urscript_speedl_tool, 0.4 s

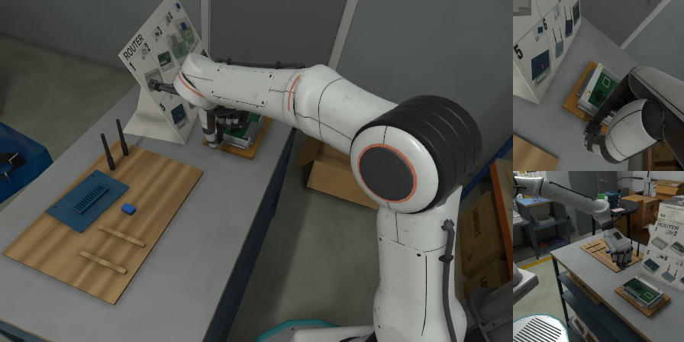R -38 630 675, 0 100 -2, 33 2 94, 10, tips 21 45 177, 22 87 178, 10 64 89, -14 60 80, -31 59 72. Camera 726, 8 74 67, 99 -11 0

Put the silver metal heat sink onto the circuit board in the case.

speedl(in_tool([-0.022, 0.221, 0.004, -0.01, 0.02, -0.03]), a=5)
rq_move(255)
set_thumb([0.000, 0.000, 0.000])
set_index([0.000, 0.000, 0.000])
set_middle([0.000, 0.000, 0.000])
set_ring([0.000, 0.000, 0.000])
set_little([0.000, 0.000, 0.000])
